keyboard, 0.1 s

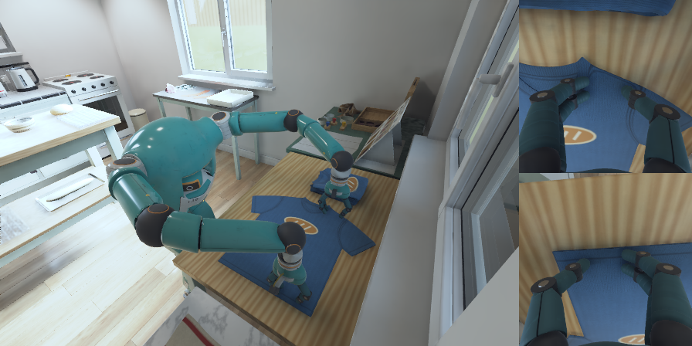R 53 669 376, 1 100 0, -83 0 56, 45, tips 0 -32 145, 12 31 146, -12 31 146. L 262 669 700, 0 100 0, 82 0 -57, 45, tips 0 32 145, 12 -31 146, -12 -31 146. Base. Camera 687, -3 56 83, 100 5 0

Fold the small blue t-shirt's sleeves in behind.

R> f1 L> middle 0 0 1
